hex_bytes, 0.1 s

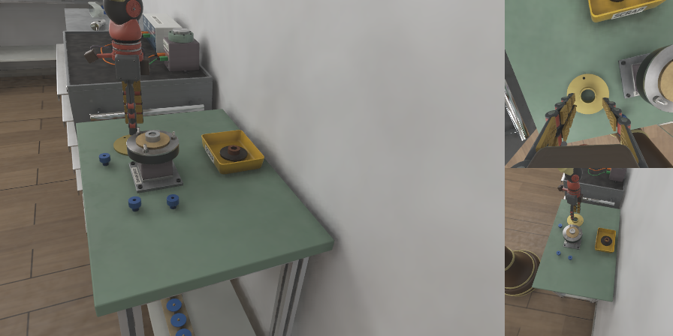R -269 436 862, -1 100 -1, 23 -1 -97, 57. Camera 507, 5 54 84, 100 -9 0

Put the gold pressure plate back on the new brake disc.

80780581A800800800912
